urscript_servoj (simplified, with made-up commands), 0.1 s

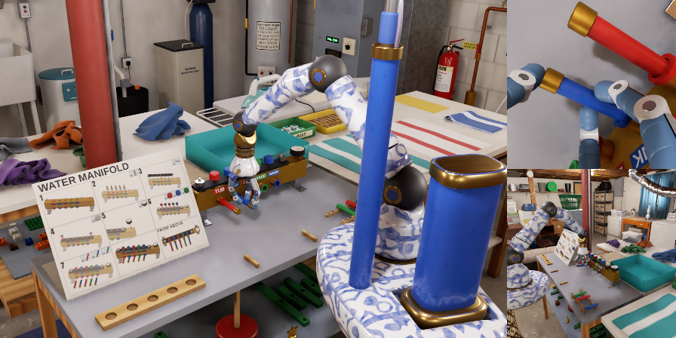R joints -34 39 4 93 -3 48 15, 467 302 75, 0 0 -100, 91 41 0, 37, tips 0 -52 147, 13 4 149, -13 5 149. Torso joints 579. Base. Camera -983 645 856, 88 -23 -41, -24 -97 2
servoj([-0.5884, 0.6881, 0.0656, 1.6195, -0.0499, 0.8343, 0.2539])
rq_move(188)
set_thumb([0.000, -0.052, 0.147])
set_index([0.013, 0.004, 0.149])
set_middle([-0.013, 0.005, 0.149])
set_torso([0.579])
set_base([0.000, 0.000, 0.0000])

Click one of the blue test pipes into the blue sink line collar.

servoj([-0.5901, 0.6701, 0.0671, 1.6515, -0.0490, 0.8239, 0.2566])
rq_move(215)
set_thumb([0.000, -0.039, 0.146])
set_index([-0.004, 0.000, 0.141])
set_middle([0.004, 0.001, 0.142])
set_base([0.000, 0.000, -0.0001])
